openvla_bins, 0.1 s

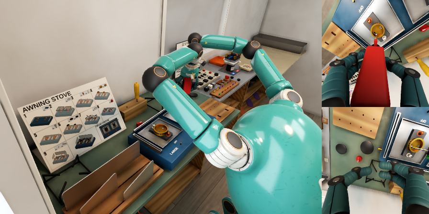R 165 -163 1238, -6 83 56, -36 50 -79, 13, tips 0 -16 130, 12 15 130, -12 14 131. L 132 -103 1106, -7 62 78, -99 3 -11, 35, tips 0 24 144, 12 -28 146, -12 -28 146. Base. Camera 752, 5 -83 -55

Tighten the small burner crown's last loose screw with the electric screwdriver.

128 128 128 128 128 128 27 128 128 128 128 128 128 128 128 128 128 128 128 128 128 128 40 128 128 128 128 128 128 128 128 128 128 128 128
